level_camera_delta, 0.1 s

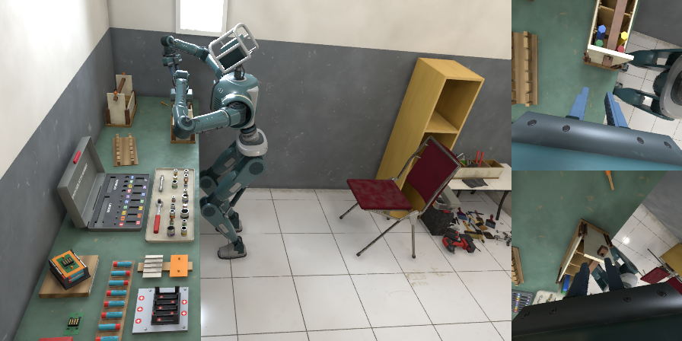R -388 869 2235, 26 95 -15, 60 -4 80, 28. L -292 897 1840, -5 97 26, 98 0 18, 30. Base. Camera 1143, 6 56 83, 99 -11 0

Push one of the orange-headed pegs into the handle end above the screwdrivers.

R482524550499493500500 L499495448500500500500 B500500500
